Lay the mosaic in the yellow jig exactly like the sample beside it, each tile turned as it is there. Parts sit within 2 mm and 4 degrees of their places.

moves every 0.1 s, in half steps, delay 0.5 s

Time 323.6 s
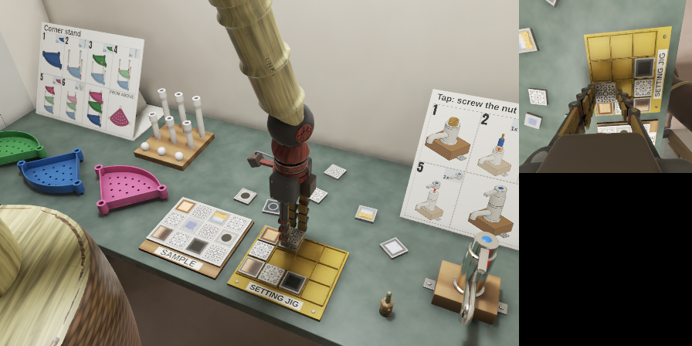C540 R508680410499600501451501413043e471515385

R507506472498498499500
R502504487
R498502495
hold
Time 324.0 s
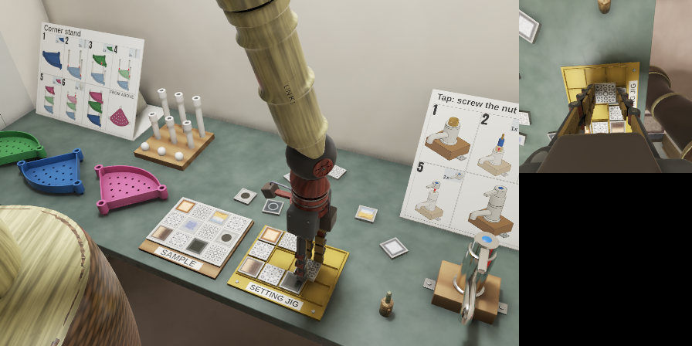C540 R514681389499600501453501412043e477515372

hold
hold
hold
hold
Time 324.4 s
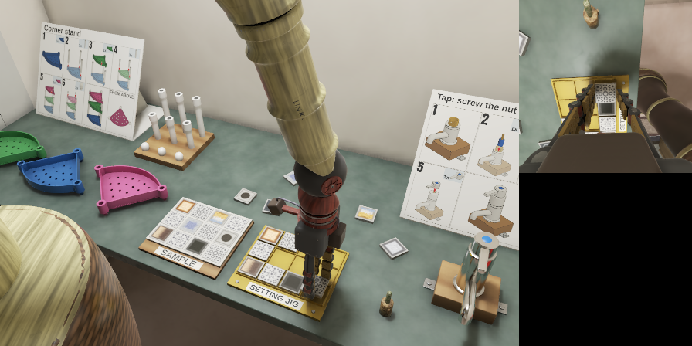C540 R517683383499600500454500411043e479516369

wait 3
R498500499
R499506497
R499510497
R499510497501500498500
R498508499
R498506499500500500512
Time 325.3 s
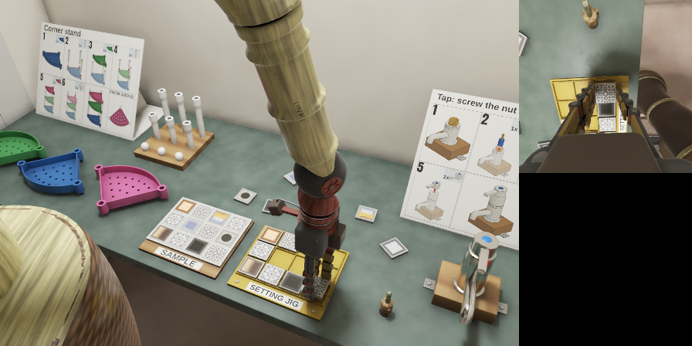C540 R517683382500600500454500411043e479517368

hold
hold
hold
hold
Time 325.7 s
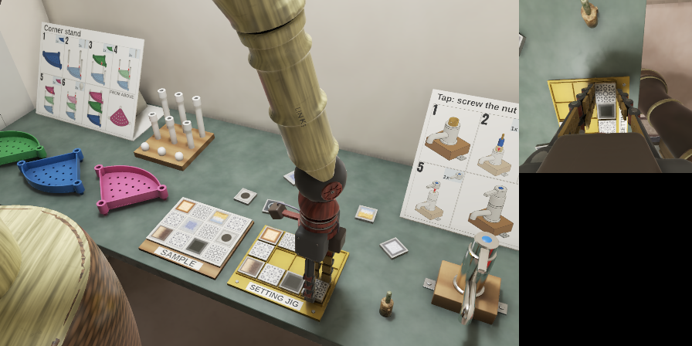C540 R517686382500600500454500411043e480519369

hold
hold
hold
hold
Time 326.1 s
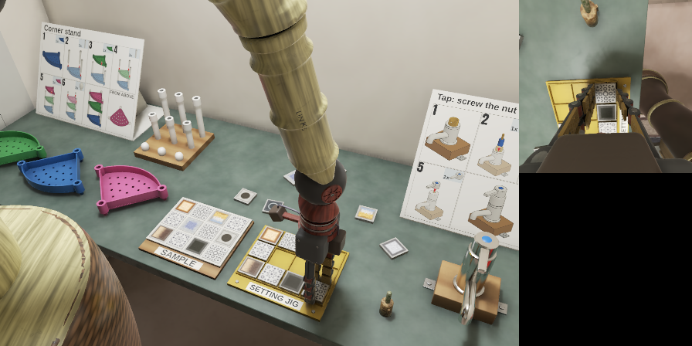C540 R517687382500600500454500411043e481520369

hold
R496488498501500498500
R497476501
R500466518
R503464539500502500500
R505472564500504500500
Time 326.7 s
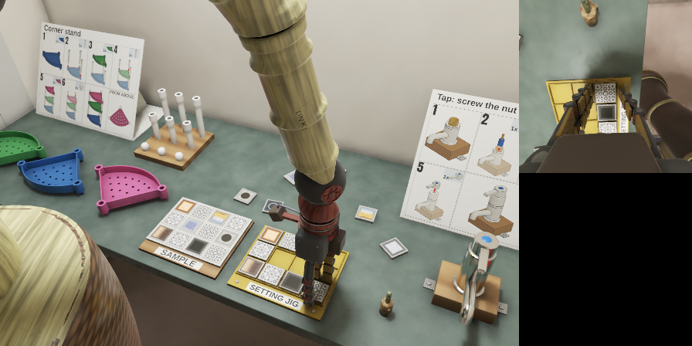C540 R517687382500600500454500411055e481520369

R507480583500506500500
R509486593500506500500
R509488597500508500500
R510490598500508500500
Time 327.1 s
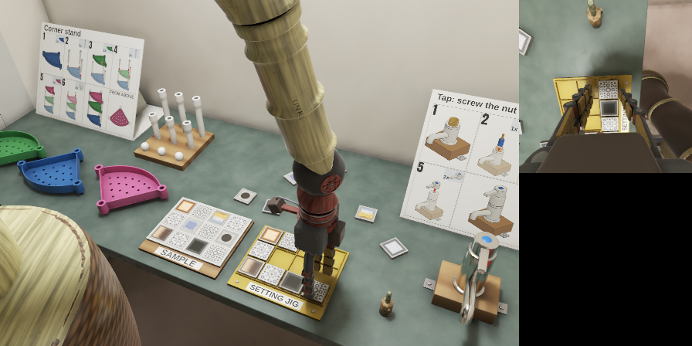C540 R517682385501600500454501411055e479517369

R509492597503508499500
R509496597503510499500
R508496599503510499500
R508498599502508501500
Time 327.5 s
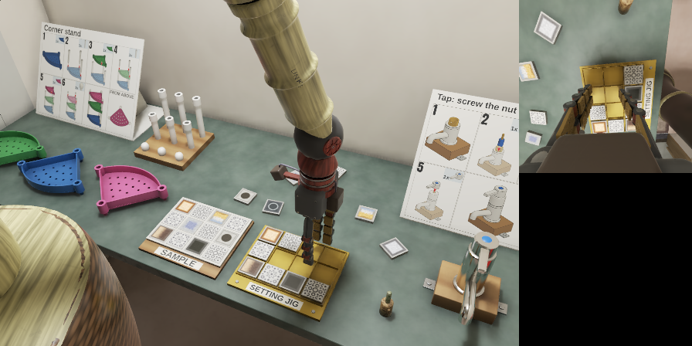C540 R519679404500600500450500413055e476516379

R509500597502508501500
R508502588503508499500
R506500576503508499500
R504500557501506498500
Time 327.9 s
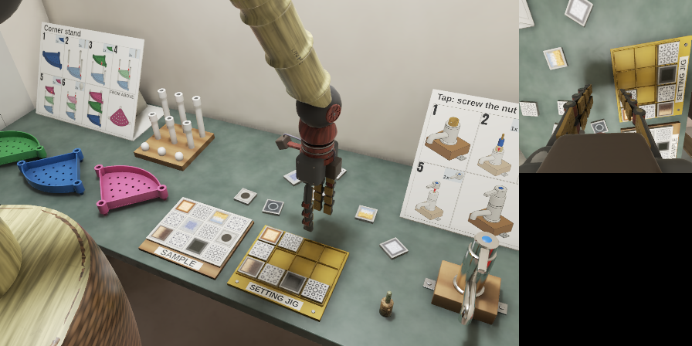C540 R521679425501600499444500417055e473521390

R502500541501504498500
R500500522
R499500511
hold
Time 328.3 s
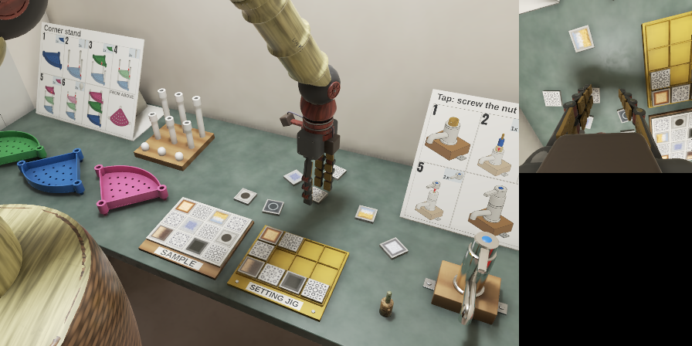C540 R524680446500600500439500420055e471529401

hold
R498496499
hold
hold
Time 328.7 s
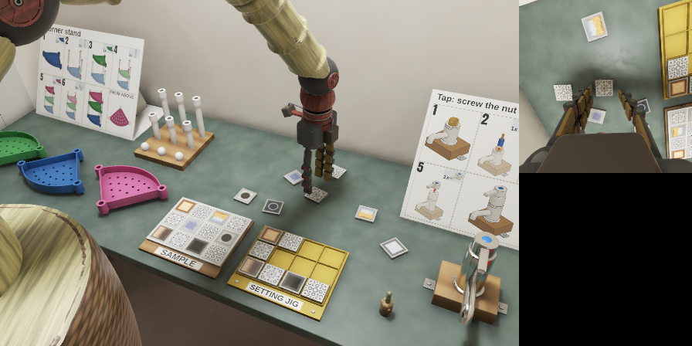C540 R524680454501600499437500422055e470533406

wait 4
R499504497502502501500
R499514497
R499526497
R498528499500502500500
R498526499
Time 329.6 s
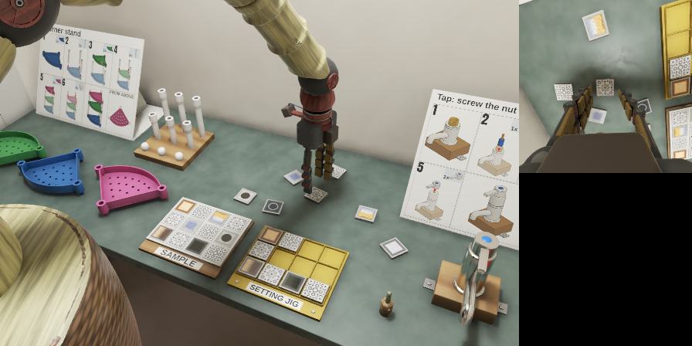C540 R525681455501600500437500422055e470534406

R498518499500500500483
R498508499
R497502496
hold
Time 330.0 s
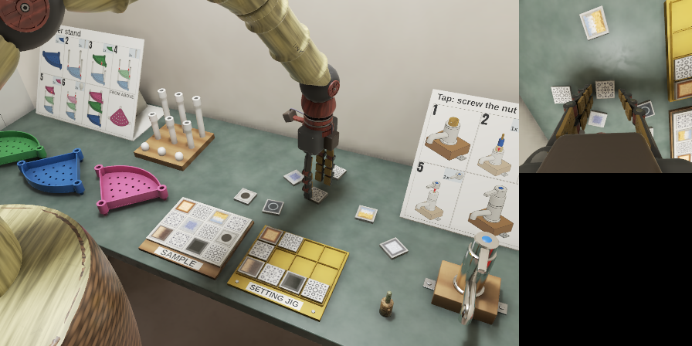C540 R525685455500600500437500423055e471537406

hold
hold
hold
hold
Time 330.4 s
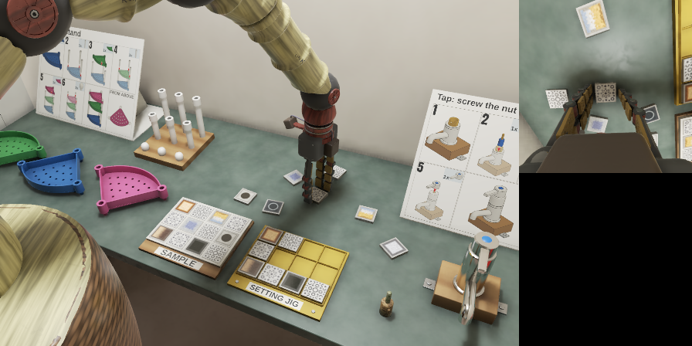C540 R525689455500600500436500423054e472541407

R498484499
R498472495
R499462479500498500500
R498460457
R502464432500494500500
R504474413500492500500
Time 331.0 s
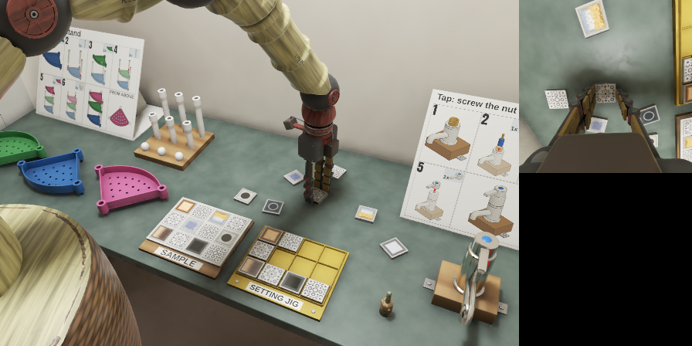C540 R525690455500600500436500423043e472541407

R505484402500490500500
R506490396497488501500
R505494393497486501500
R503496397498486499500
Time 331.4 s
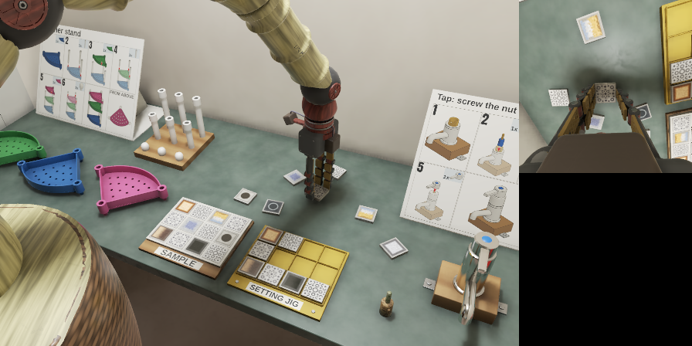C540 R525683451500600500437500422043e472534404

R503500406498488499500
R501504419498490499500
R502508436499492502500
R501508456500494500500
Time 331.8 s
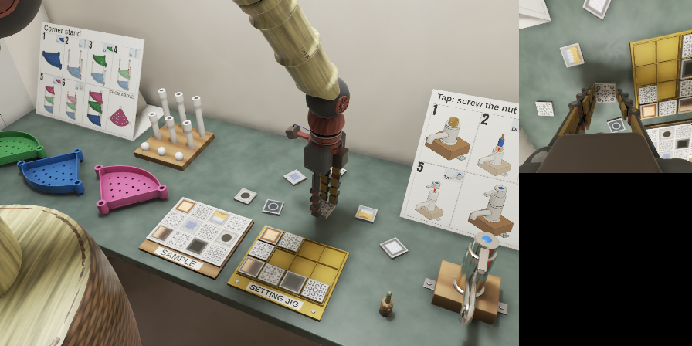C540 R526680431500600501443501418043e475526393

R501506476498496499500
R497506488498496499500
hold
hold
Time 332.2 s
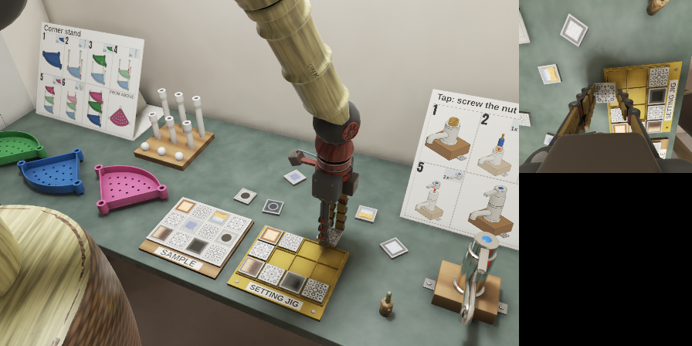C540 R527681410500600500451500413043e478522383

hold
hold
hold
hold
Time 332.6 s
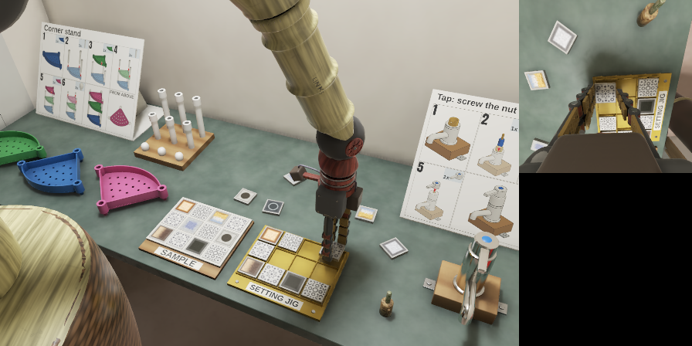C540 R528683404500600500454500411043e480523380

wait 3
R499500497
R499506497
R499512497503500499500
R499512497
R497510496
R496506498500500500512
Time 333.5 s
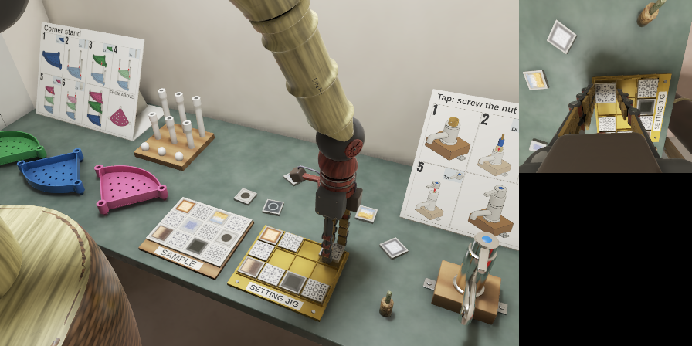C540 R528683404500600500455500411043e480523380

R496502498
R498498499
hold
hold
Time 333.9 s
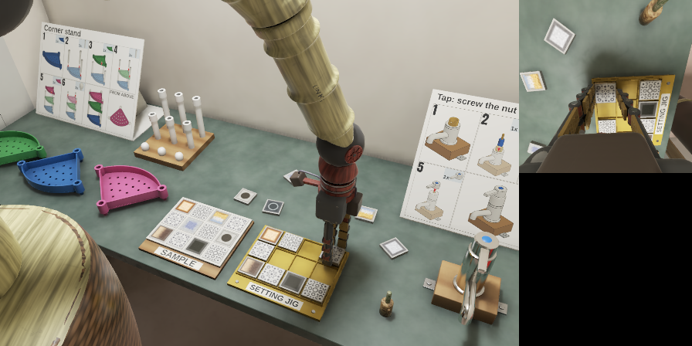C540 R528686404500600501454501411043e481525380

hold
hold
hold
R498486499498500499500
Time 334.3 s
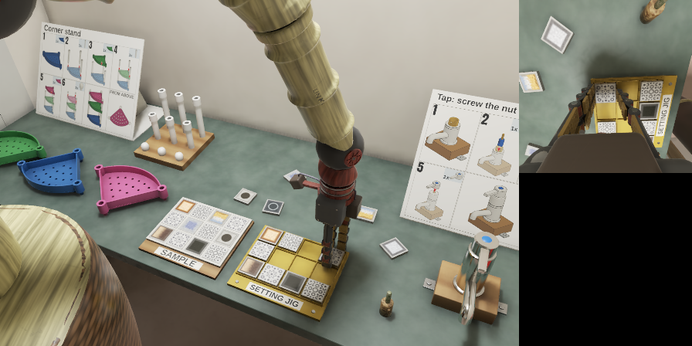C540 R528687404500600501455500411045e481526380

R500474500
R511464514
R523464531
R538470554500498500500
R549480568
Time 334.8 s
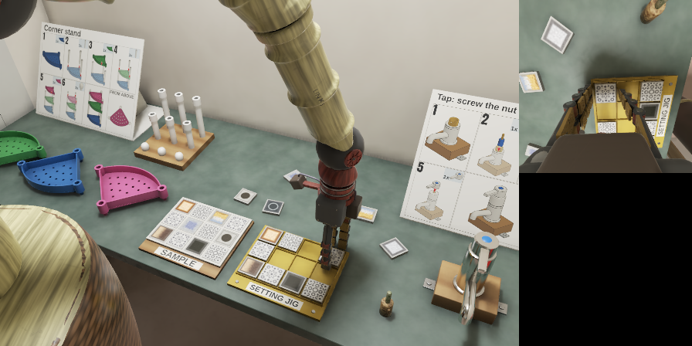C540 R528687404500600501454500411055e481526380

R557488576500496500500
R560492578
R554496573501496498500
R546498562
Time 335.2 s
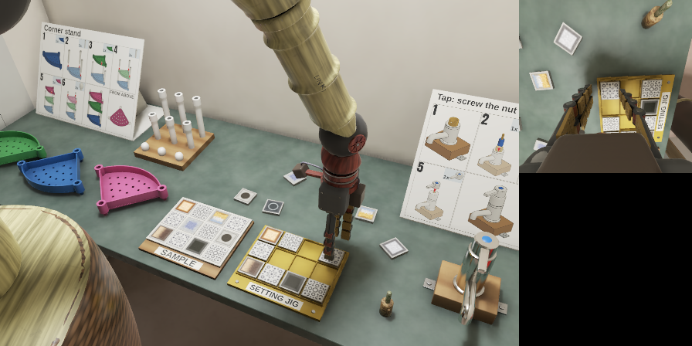C540 R531681407500600500455500411055e480523381

R535498548503498499500
R526500535503498499500
R515500520
R506500510
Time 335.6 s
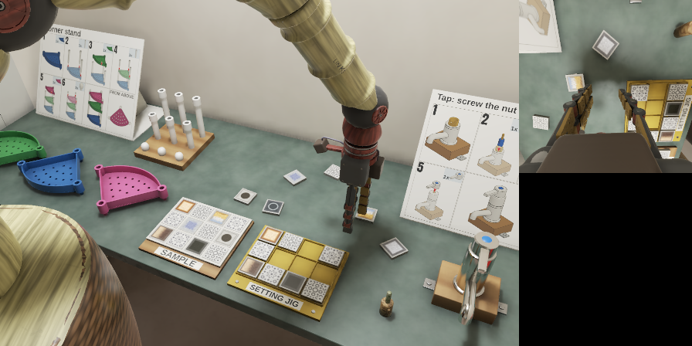C540 R543679424500600499457499410055e482531388

hold
hold
hold
hold
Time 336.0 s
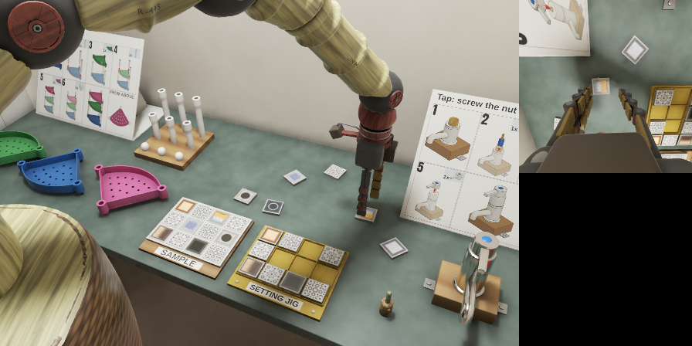C540 R552680435500600499458499409055e484540393

hold
hold
hold
hold
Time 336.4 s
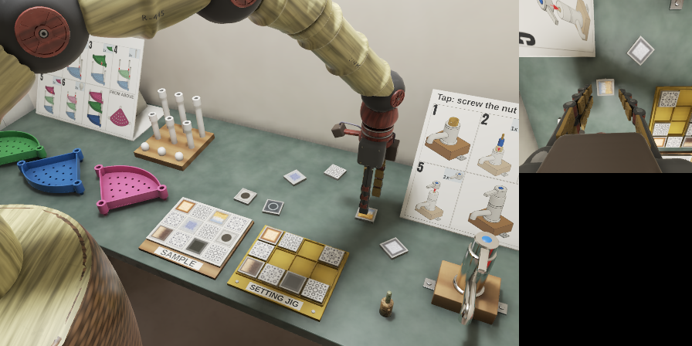C540 R553681436500600500458500409055e484542394

hold
R497506496
R497516496
R497526496
R499528497
R497528496
R498520499500500500483
R496510498
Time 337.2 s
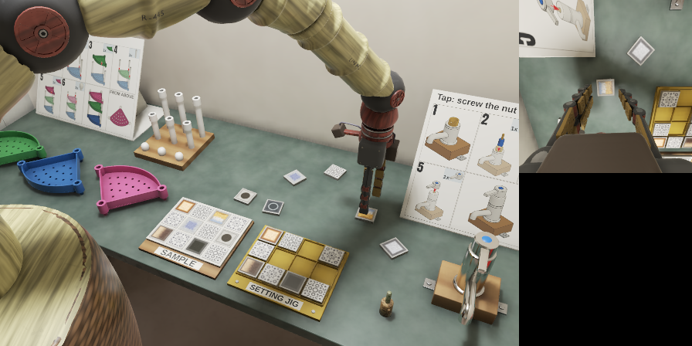C540 R553681436500600500458500409055e485542394

hold
hold
hold
hold
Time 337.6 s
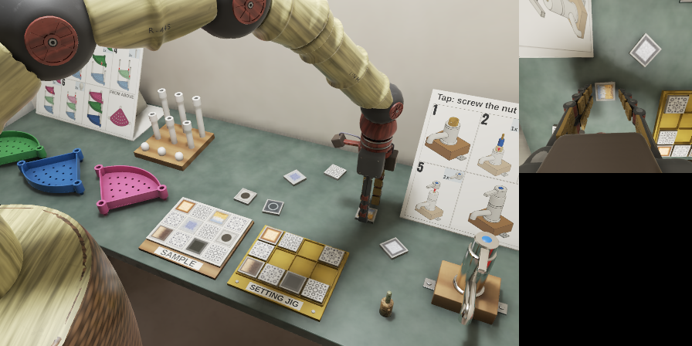C540 R553688436500600500458500409055e486548394

hold
hold
hold
R499488497
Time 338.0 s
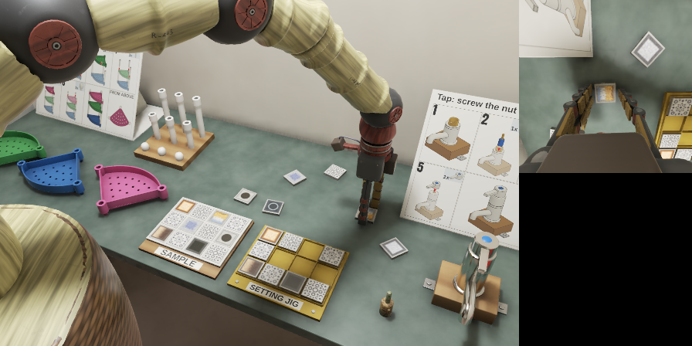C540 R553690436500600500458500409053e486549394

R497478496
R495472496501492498500
R490472493500482500500
R485476490500468500500
R480480486500454500500
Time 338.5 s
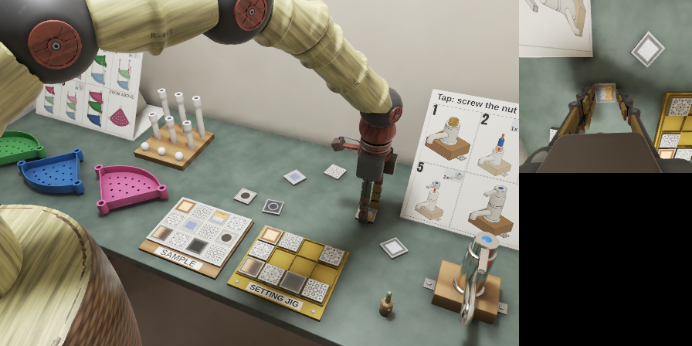C540 R553690436500600500458500409043e486549394

R474484481500440500500
R469482476500432500500
R466484473499424502500
R465488472499420502500
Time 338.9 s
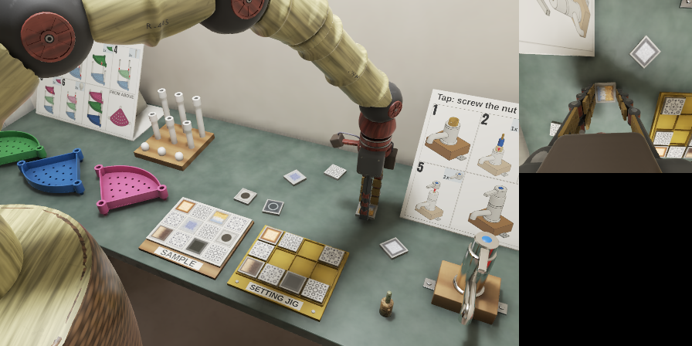C540 R552685436500600500464500407043e485545394

R465492472500418500500
R464492474500418500500
R464490474500418500500
R464492474500418500500
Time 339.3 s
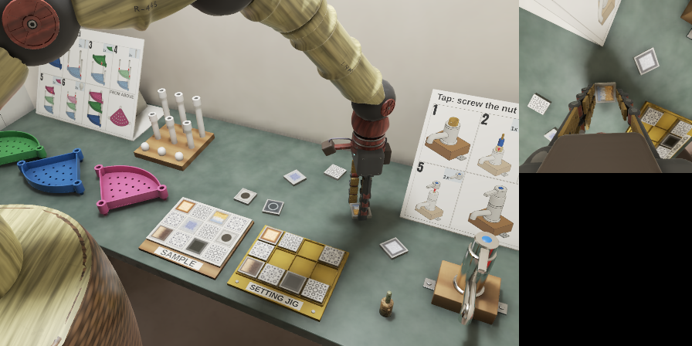C540 R547682432501600500506500400043e483538392

R464494474499418502500
R465496472499418502500
R466496473500418500500
R464496474500416500500
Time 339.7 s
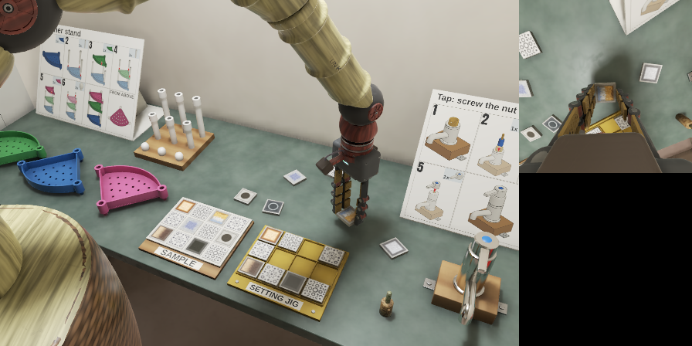C540 R540681426500600500562500421043e481531390

R464496474500416500500
R464498474500418500500
R465500472500418500500
R466500475500420500500
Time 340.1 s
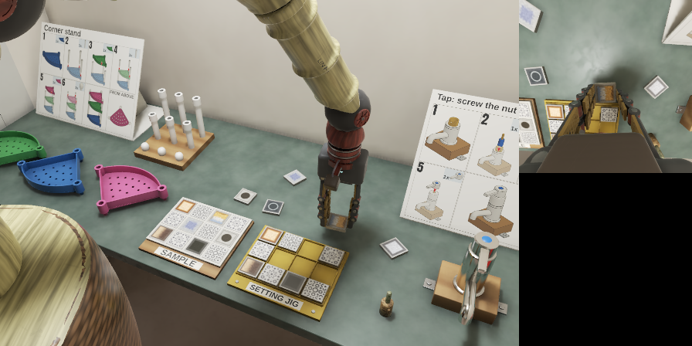C540 R533680421500600500596500472043e478526388

R467502475500426500500
R474502481500436500500
R481504484500450500500
R484506488500462500500
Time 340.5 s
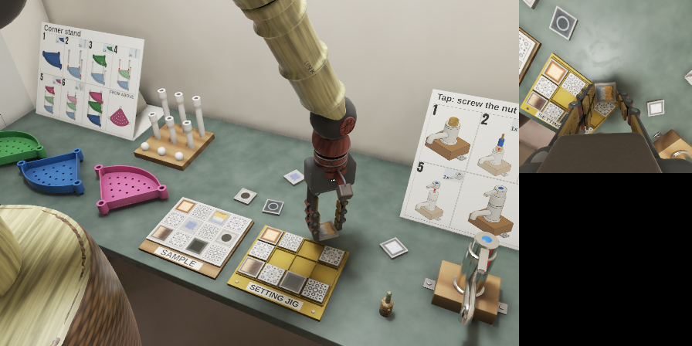C540 R525681416500600500594500533043e476523386

R492504494500476500500
R497500496500488500500
R498498499
hold
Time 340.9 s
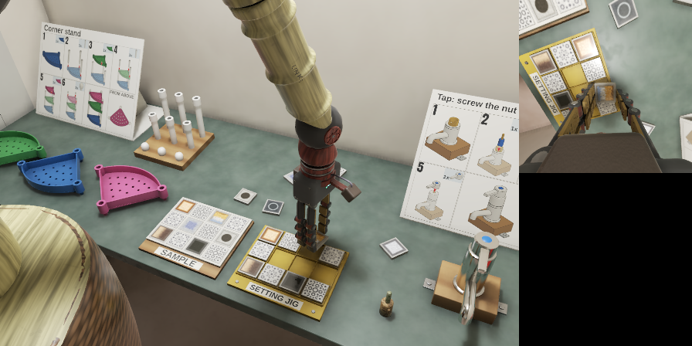C540 R519681411500600500563500577043e475520384

R496496498501500498500
hold
R499496497
hold
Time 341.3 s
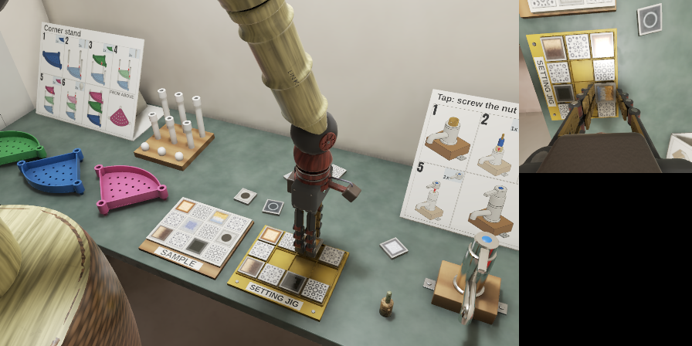C540 R517683409500600500546500589043e475521384

hold
hold
hold
R499500497500498500500
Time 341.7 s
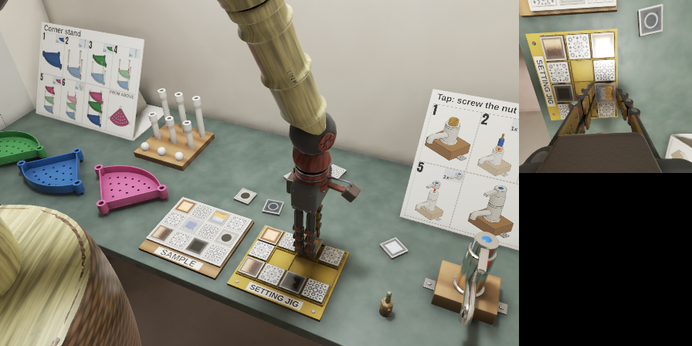C540 R517683409500600500546500589043e474521384

R500506496
R500510496
R499512497
R498510499
R496506498500500500512
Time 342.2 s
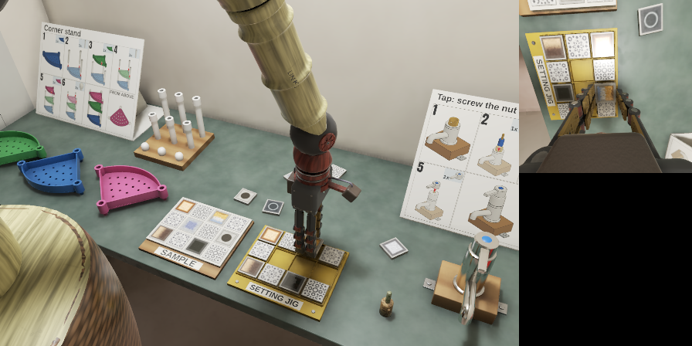C540 R517683409500600500546500589043e474521384

R496502498
hold
R499498497
hold
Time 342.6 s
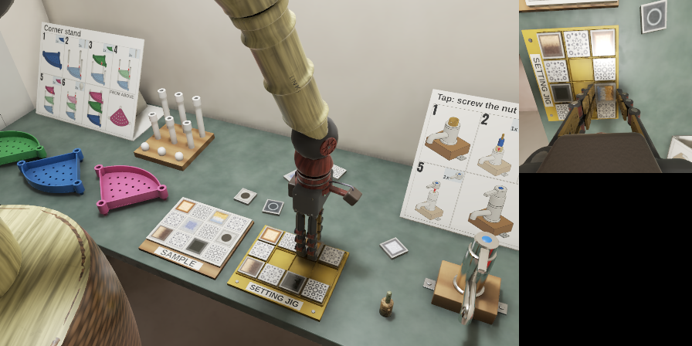C540 R518686409500600500545500589043e476523384

hold
hold
hold
hold
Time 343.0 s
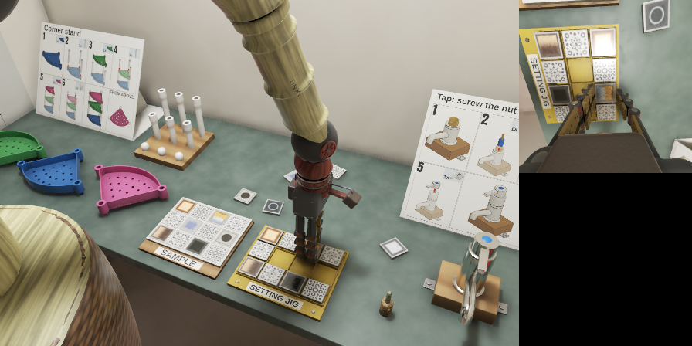C540 R517687409500600500545500589043e476524385

hold
R498486499
R499474502
R503466517
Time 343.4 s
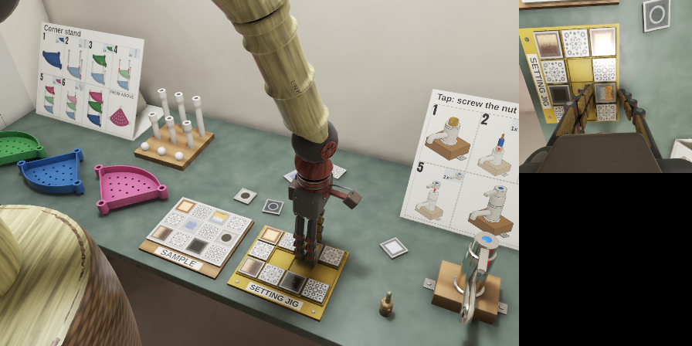C540 R518688409500600500545500589055e476524385

R509466536500502500500
R518470560500504500500
R523478577500506500500
R525486585500508500500
R527488591502508501500
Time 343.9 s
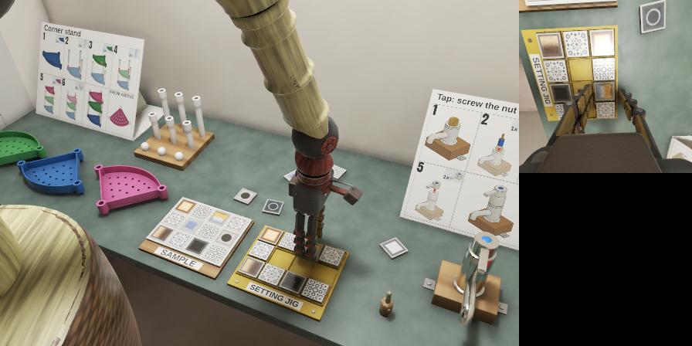C540 R518684410500600500545500589055e475523384

R529490592503508499500
R529492592503510499500
R527494591501510498500
R529496592501510498500
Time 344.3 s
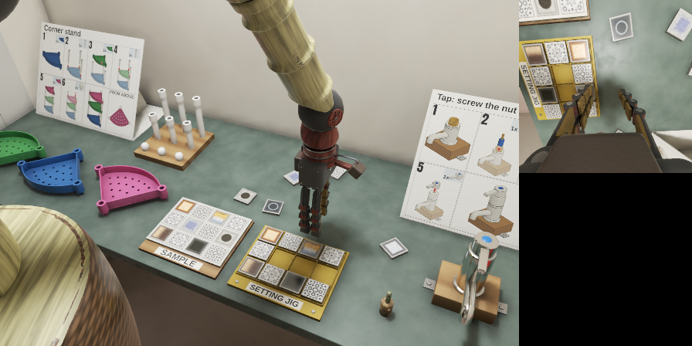C540 R522679424500600500548500587055e473522390

R526498593503510499500
R527500591503510499500
R524498583503508499500
R520500569503508499500
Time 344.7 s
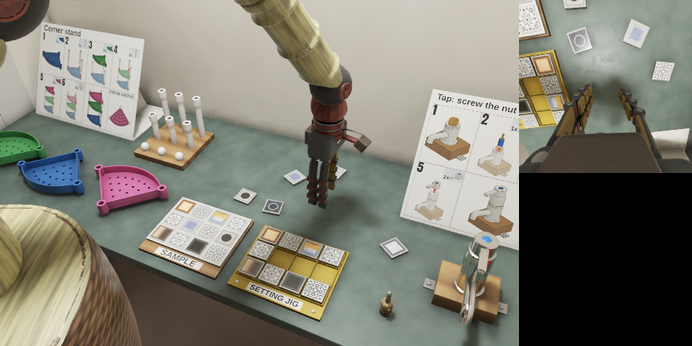C540 R529679444500600500555500584055e473530398

R516500554503506499500
R511500537501504498500
R505500522
R501500512
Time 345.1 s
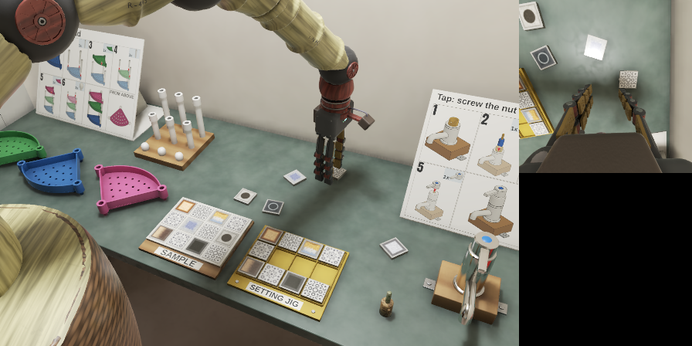C540 R536679464500600500561501580055e474542407

hold
hold
hold
hold
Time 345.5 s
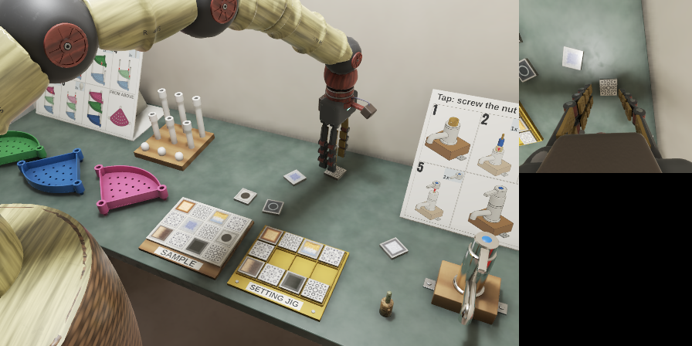C540 R539680476500600499564501577055e474554413

R498496499500502500500
Re504514506
R497496496
hold
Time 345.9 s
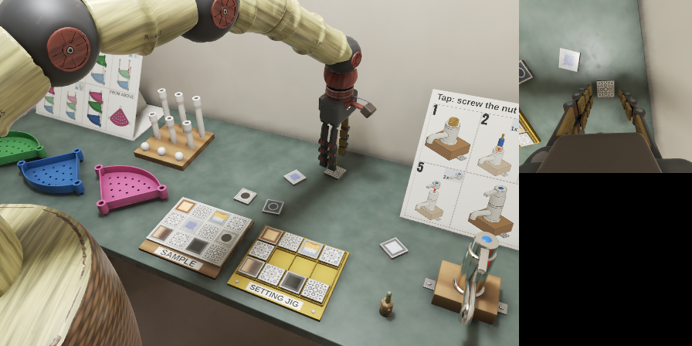C540 R539681477500600500564500577055e474556413

hold
hold
hold
R499504497
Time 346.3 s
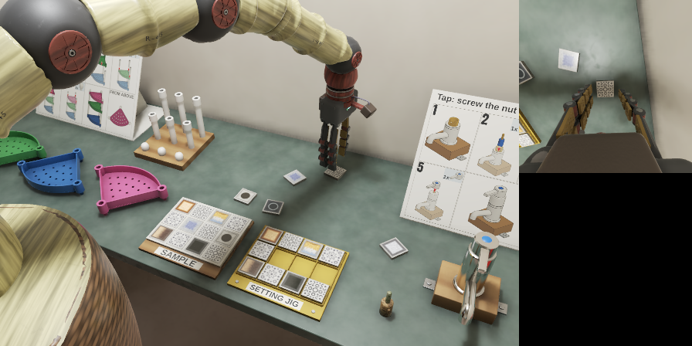C540 R540681477500600500564500577055e474557413

R499514497
R500526496
R500530496
R498526495
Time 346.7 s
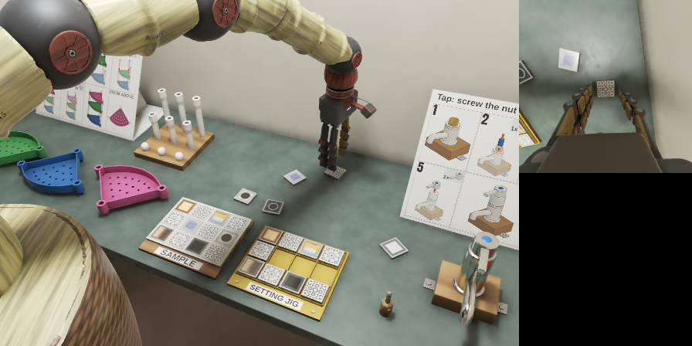C540 R540681477500600500564500577055e474556413

R497518496503502499483
R497508496
R497500496500500500500
hold
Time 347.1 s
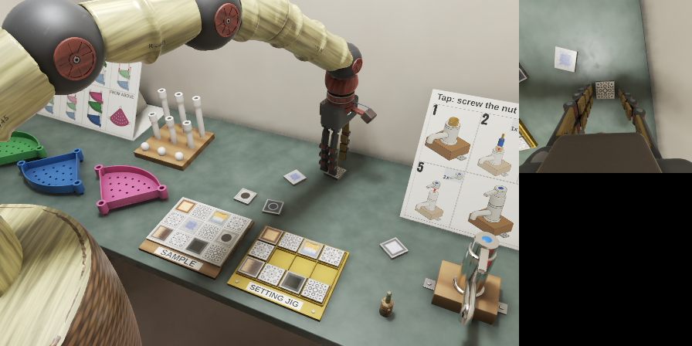C540 R540685476500600500564500577055e475560414

hold
hold
hold
hold
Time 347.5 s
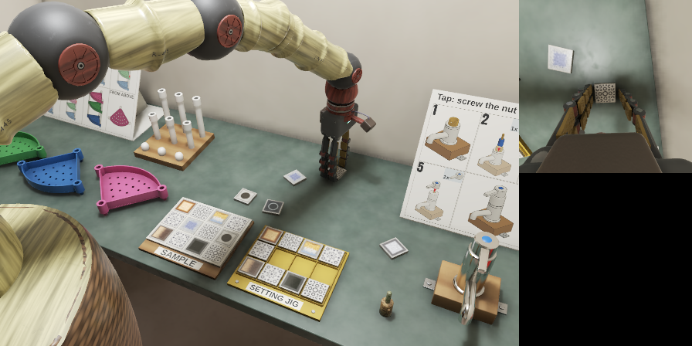C540 R540690476500600501565500576055e475564413

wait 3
R495498496
hold
hold
R495488496
R495476493
R491464478501506498500
R484460459501512498500
R476466435500520500500
